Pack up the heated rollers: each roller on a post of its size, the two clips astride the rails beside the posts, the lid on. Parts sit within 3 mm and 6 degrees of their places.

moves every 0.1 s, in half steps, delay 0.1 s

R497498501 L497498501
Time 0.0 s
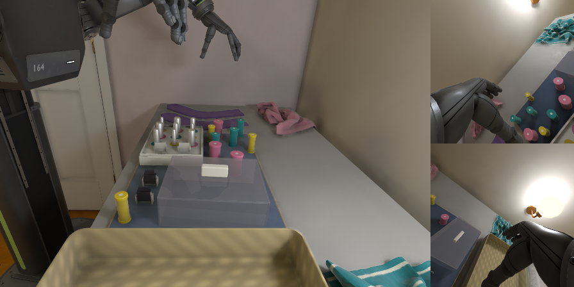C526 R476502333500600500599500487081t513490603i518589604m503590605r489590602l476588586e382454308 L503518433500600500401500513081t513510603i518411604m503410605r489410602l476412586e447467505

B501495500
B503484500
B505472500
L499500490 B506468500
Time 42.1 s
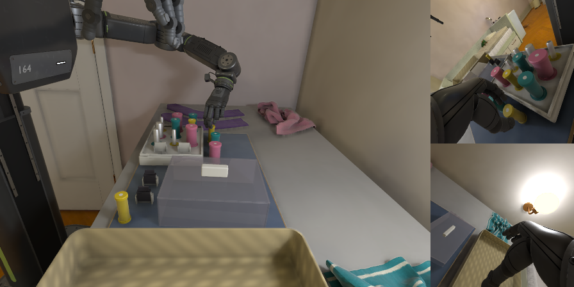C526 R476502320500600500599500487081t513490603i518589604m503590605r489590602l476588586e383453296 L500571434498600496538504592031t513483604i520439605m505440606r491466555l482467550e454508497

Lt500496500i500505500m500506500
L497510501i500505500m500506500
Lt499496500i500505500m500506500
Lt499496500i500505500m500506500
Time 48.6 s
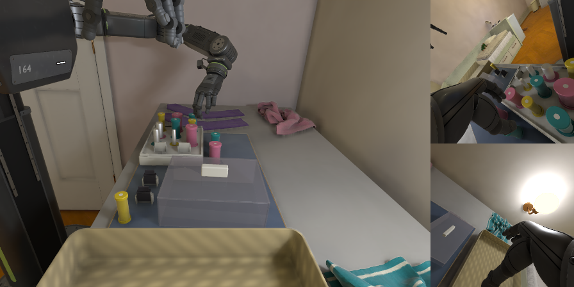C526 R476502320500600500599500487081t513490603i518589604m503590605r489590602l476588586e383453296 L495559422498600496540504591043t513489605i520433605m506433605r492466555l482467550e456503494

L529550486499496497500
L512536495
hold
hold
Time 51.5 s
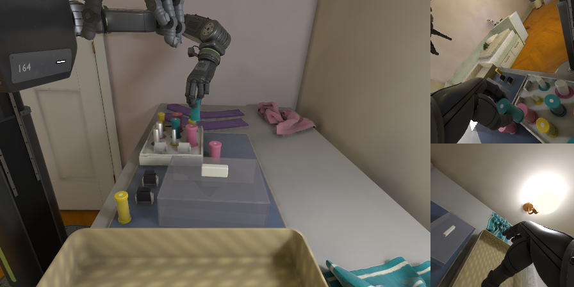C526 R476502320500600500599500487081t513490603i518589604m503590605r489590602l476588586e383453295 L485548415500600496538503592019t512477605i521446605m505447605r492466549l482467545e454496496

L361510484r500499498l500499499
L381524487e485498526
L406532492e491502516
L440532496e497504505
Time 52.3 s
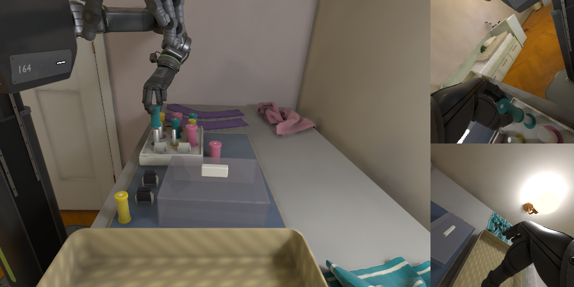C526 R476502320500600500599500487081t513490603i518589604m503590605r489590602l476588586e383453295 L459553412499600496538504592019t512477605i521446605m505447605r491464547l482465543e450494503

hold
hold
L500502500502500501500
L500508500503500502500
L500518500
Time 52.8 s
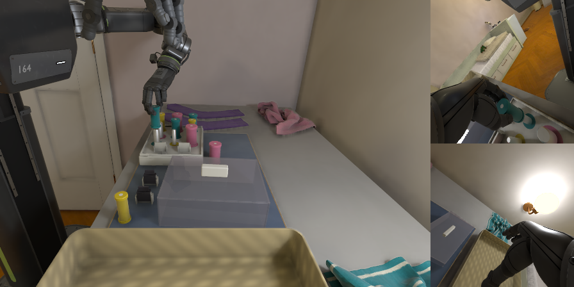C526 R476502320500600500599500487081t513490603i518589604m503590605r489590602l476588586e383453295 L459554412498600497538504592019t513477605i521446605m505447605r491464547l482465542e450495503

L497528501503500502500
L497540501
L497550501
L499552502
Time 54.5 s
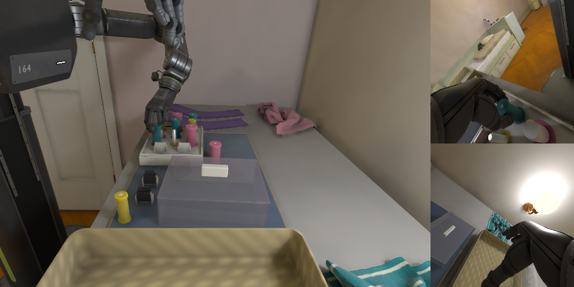C526 R476502320500600500599500487081t513490603i518589604m503590605r489590602l476588586e383453295 L459568412497600499538502592022t513480605i521444605m506445605r491464547l482465542e452502501

L497498501t500505500i500494500m500494500r500501501l500501501
L497492501t500506500i499492500m500492500l501502502e502492497
L499476502r500500504l500501503e501486498
L499462497m500496500r500501504l501502504e500480500
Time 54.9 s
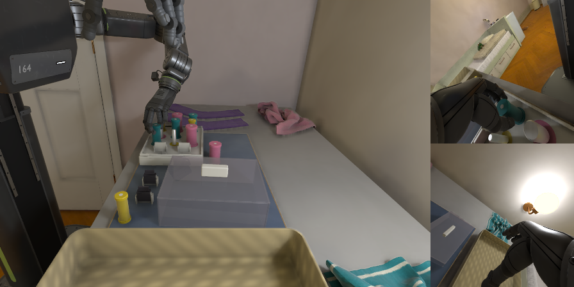C526 R476502320500600500599500487081t513490603i518589604m503590605r489590602l476588586e383453295 L459568412497600499538502592032t512484605i521438605m506439605r491465547l482466543e452501501

L499450478r500501506l500501505e508474486
L497444450e520470465
L494452414498500499500r500500503e536474426
L495464381r500500502l501500501e545480399
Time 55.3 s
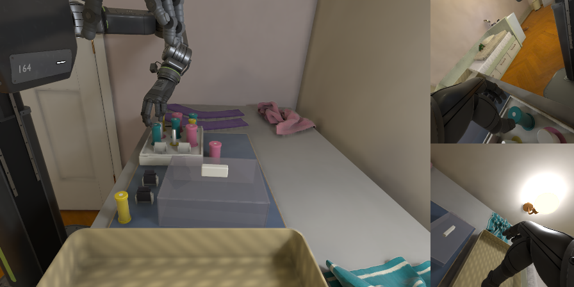C526 R476502320500600500599500487081t513490603i518589604m503590605r489590602l476588586e383453295 L459560408497600499538502592038t512486605i520435605m506435605r491466554l482467549e453497499

L494480363e546488376
L494490354e541494362
L494500351e531500358
L491506352497500498500
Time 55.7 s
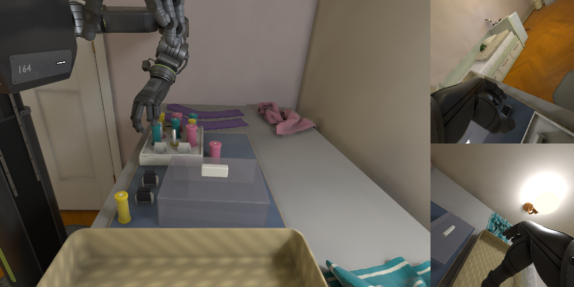C526 R477502320500600500599500487081t513490603i518589604m503590605r489590602l476588586e383453296 L459557386497600499538502592038t512486605i520435605m506435605r491466555l482467550e460495481

L491512352
L493516353
L493524353e487532359
L493530360497498498500e478548362
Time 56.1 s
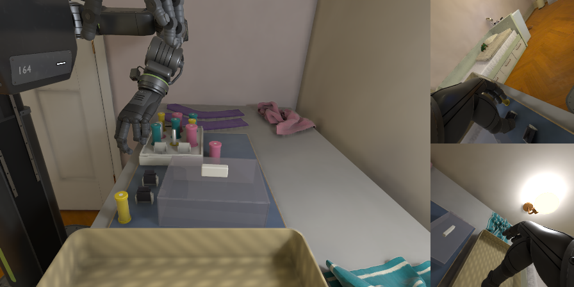C526 R476502320500600500599500487081t513490603i518589604m503590605r489590602l476588586e383453296 L459559362497600498538503592038t512486605i520435605m506435605r491466555l482467550e463497458

L494538379e471564382
L495542405e468580412
L496538440e474566441
L496532470e482548467
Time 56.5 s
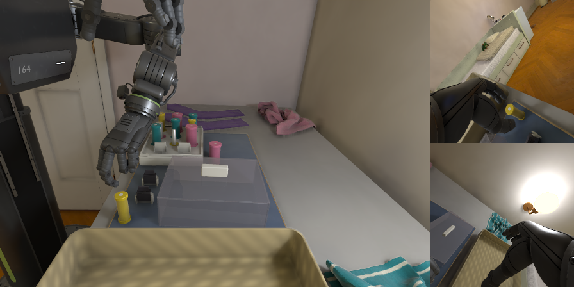C526 R476502320500600500599500487081t513490603i518589604m503590605r489590602l476588586e383453296 L458564343498600497538503592038t512486605i520435605m506435605r491466556l482467550e459506438

Le491528488
L498510499
hold
hold
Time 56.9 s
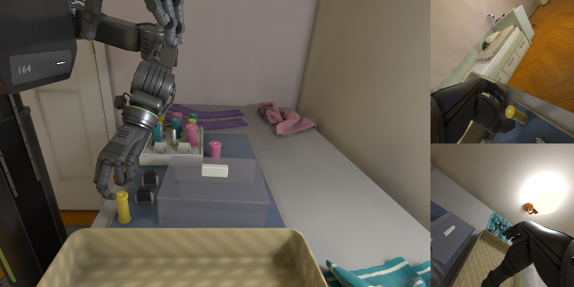C526 R476502320500600500599500487081t513490603i518589604m503590605r489590602l476588586e383453296 L458568340498600497538504593038t512486605i520435605m506435605r491466556l482467550e457512434

hold
L497518501t500497500i500503500m500502500e493524496
L498536499498500499500t500494500i500505500m500505500e489542496
L498544499i500505500e485550494
L499538502t500495500i500505500m500504500e487544495
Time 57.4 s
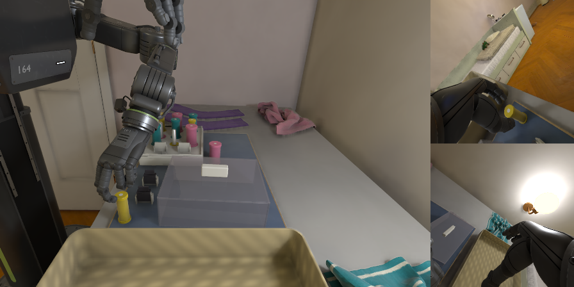C526 R476502320500600500599500487081t513490603i518589604m503590605r489590602l476588586e383453296 L458570340498600497538504593033t512484605i520438605m506438605r491466556l482467550e457515434

Lt500495500i500505500m500504500
L498512503t500495500i500505500m500504500
Lt500495500i500505500m500504500
Lt500495500i500505500m500504500
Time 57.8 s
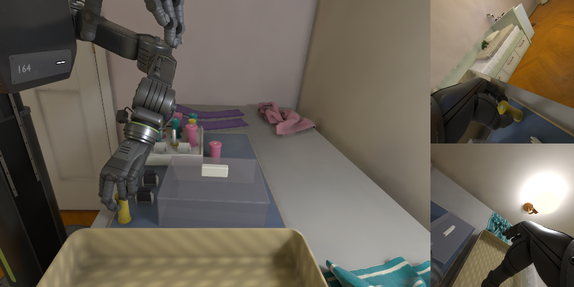C526 R476502320500600500599500487081t513490603i518589604m503590605r489590602l476588586e383453296 L458575340498600496538504593021t513477605i520444605m506443605r491466556l482467550e455520434

Lt500495500i500505500m500505500
L499496502t500500499i500500499m500505500
L498482503t500497499i499502499m500501500e501502498
L499466506500502500500t501491498i499505499m500501499r500500499
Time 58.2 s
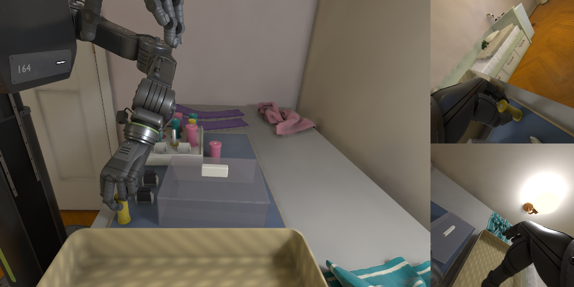C526 R476502320500600500599500487081t513490603i518589604m503590605r489590602l476588586e383453296 L458575340498600496538504593015t512475605i520447606m506448605r491466556l482467550e455520434

L501442522t502485496i499507499m499503498r500500497l500500498
L506422542500504500500m499504498
L512414571i499508498m500505498l501500498
L517418598500504500500t501487496i498509497m500506498r500500498l501499498
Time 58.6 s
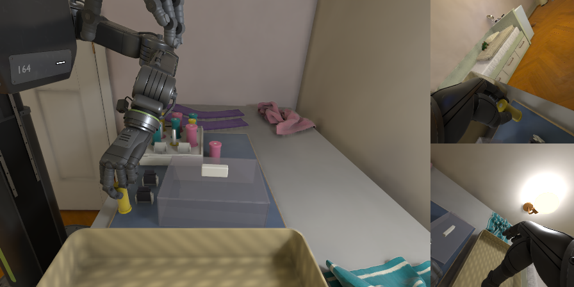C526 R476502320500600500599500487081t513490603i518589604m503590605r489590602l476588586e383453296 L459568342499600496539504592013t512473605i520447606m505447605r492466553l482467548e457518437

L521430616500504500500t501486496i498510497r500500498e528466611
L522440626t502485495m500507497r500500498l500500498e522468614
L524450630502504501500r500500498l500500498e513472618
L525458632502504501500t503484495r500500498
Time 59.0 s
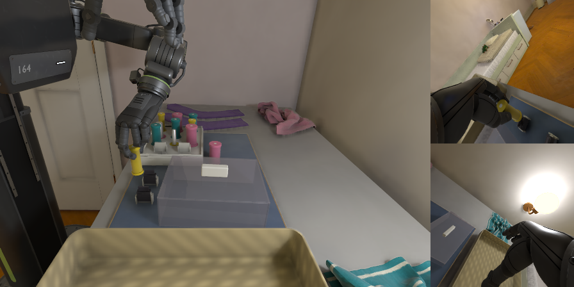C526 R476502320500600500599500487081t513490603i518589604m503590605r489590602l476588586e383453296 L462556359499600496540504591013t512473605i520448606m505448605r492466551l483467546e462512454

L526464635502506501500r500500498l500500498
L525470637
L526478640502506501500
L526484640r500499499l500499499e472484616
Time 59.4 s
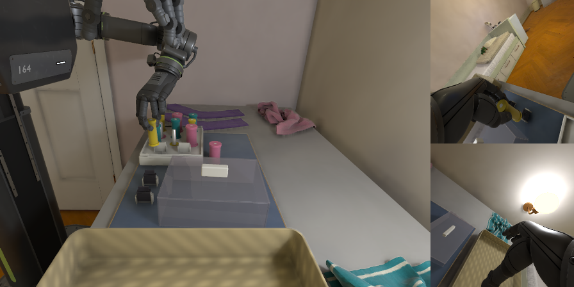C526 R476502320500600500599500487081t513490603i518589604m503590605r489590602l476588586e383453295 L466550379499600496542504590013t512473605i520448606m506448605r492466549l482467544e461509473

L524494639501504503500e467486610
L524504634501504503500e462488603
L520518613501504503500e464506578
L516528588502504501500t502484495r500499499l500499500e470514556
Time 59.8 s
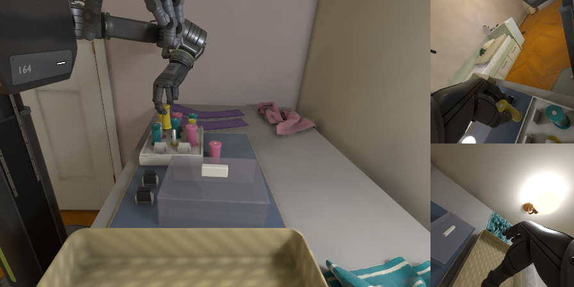C526 R476502320500600500599500487081t513490603i518589604m503590605r489590602l476588586e383453295 L469548399499600496544504590013t512473605i520448606m506448605r492466548l482466543e456508491

L509530556e481514533
L504524530
L499516513
hold
